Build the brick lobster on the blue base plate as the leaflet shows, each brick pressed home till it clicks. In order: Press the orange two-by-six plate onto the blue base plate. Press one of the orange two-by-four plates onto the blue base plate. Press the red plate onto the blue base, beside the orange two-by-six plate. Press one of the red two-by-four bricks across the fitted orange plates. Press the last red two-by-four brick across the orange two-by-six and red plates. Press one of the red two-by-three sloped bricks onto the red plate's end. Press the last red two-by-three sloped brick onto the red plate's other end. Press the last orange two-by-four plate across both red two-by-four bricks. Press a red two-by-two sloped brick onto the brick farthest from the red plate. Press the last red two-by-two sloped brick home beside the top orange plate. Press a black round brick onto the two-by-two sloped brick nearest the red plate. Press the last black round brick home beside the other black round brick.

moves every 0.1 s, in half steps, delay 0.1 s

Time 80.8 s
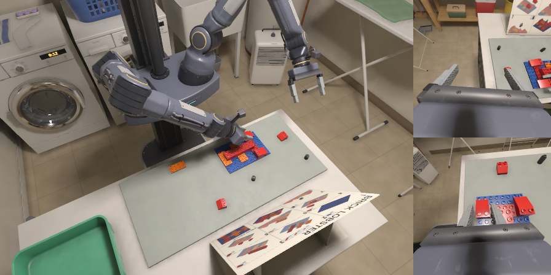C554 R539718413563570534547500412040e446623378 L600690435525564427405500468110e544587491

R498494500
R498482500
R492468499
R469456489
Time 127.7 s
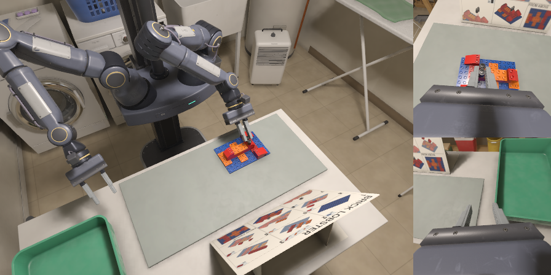C554 R417692334548564440422500437047e350604415 L537707398535566433412499453014e457618431

L502510502
L502510502
hold
hold
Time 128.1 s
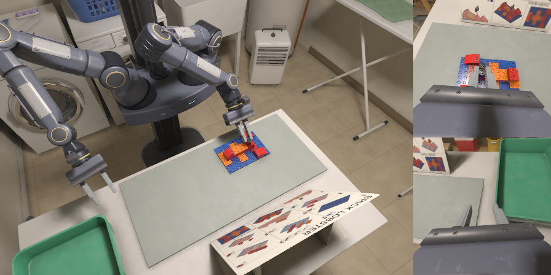C554 R417692334548564440422500437047e350604415 L537708398535566433411500454014e457619430

L502504504
L502502504
L502500504
hold
hold
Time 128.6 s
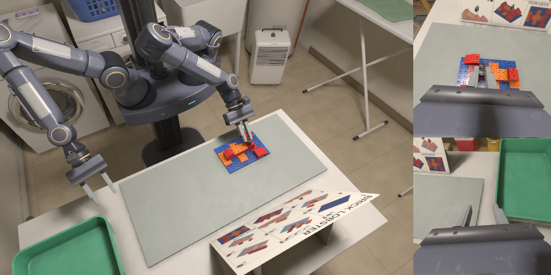C554 R417692334548564440422500437047e350604415 L537708398535566433411500454014e458619430

L502500504500498500540
L502500504500498500540
L500500502500500500540
L500500502500500500540
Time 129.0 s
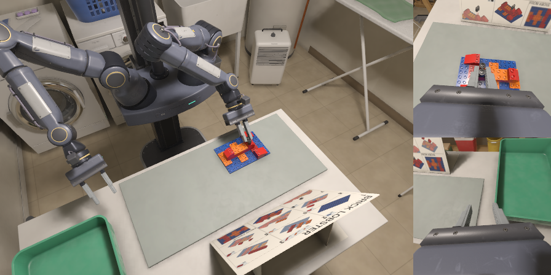C554 R417692334548564440422500437047e351604415 L537708398535566434412500453014e457619430

L500500502500500500540
L502500502500500500540
L502498502500500500540
L500498502500500500527
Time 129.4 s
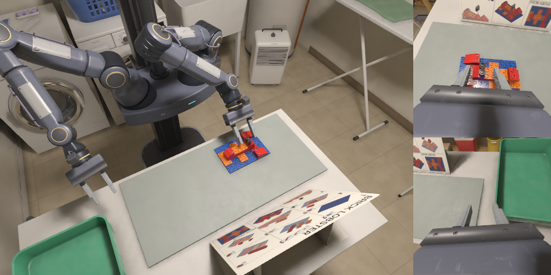C554 R417692334548564440422500437047e350604415 L537708398535566434412500453053e457619430

hold
hold
hold
hold
